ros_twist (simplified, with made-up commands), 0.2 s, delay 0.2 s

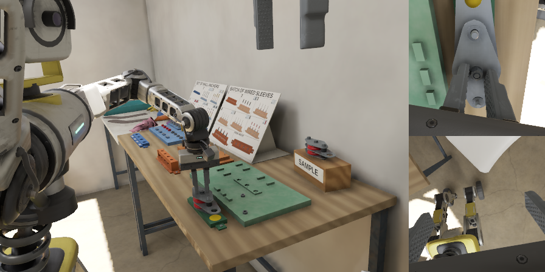R 398 -243 1310, 0 0 -100, 0 -100 0, 110. L 357 260 908, 0 1 -100, -100 4 0, 20. Base. Camera 246 -583 1308, 15 95 -27, 98 -18 -9

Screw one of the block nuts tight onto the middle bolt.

right_twist: {linear: {x: 0.000, y: 0.000, z: 0.000}, angular: {x: 0.00, y: 0.00, z: 0.00}}
right_gripper: {position: 0.110}
left_twist: {linear: {x: 0.000, y: 0.000, z: 0.000}, angular: {x: 0.00, y: 0.00, z: -0.27}}
left_gripper: {position: 0.000}
cmd_vel: {linear: {x: 0.000, y: 0.000}, angular: {z: 0.00}}
